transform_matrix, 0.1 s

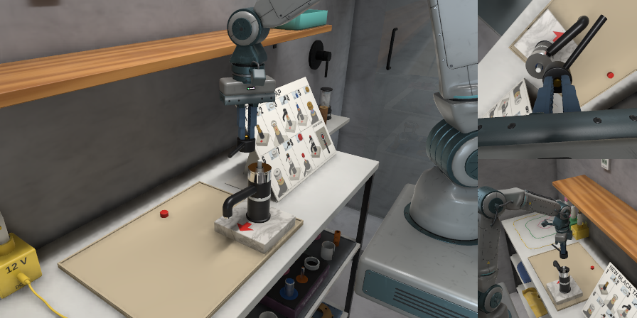R 474 132 1071, 1 0 -100, 62 79 1, 11. Base. Camera 37 789 1378, 52 -74 -43, -82 -57 0
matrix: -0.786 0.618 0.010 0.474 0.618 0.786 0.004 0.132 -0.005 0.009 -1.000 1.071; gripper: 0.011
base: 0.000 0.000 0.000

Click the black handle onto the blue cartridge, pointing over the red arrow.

matrix: -0.640 0.768 0.005 0.458 0.768 0.640 0.001 0.103 -0.002 0.004 -1.000 1.059; gripper: 0.000
